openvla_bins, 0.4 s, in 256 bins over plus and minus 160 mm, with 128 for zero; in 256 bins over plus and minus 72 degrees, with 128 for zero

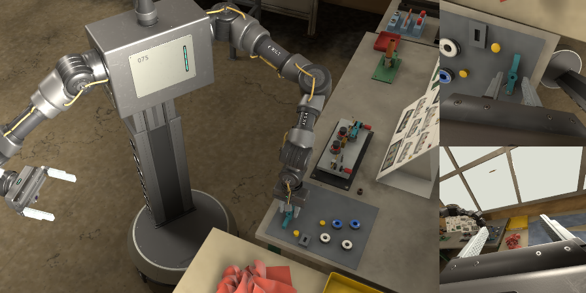R -403 126 1237, 96 21 -16, -26 75 -61, 110. L 237 220 1677, 4 68 73, -89 -30 34, 40. Camera 1435, -5 -68 -73

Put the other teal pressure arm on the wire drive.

128 128 128 128 128 128 255 129 137 138 128 128 128 93
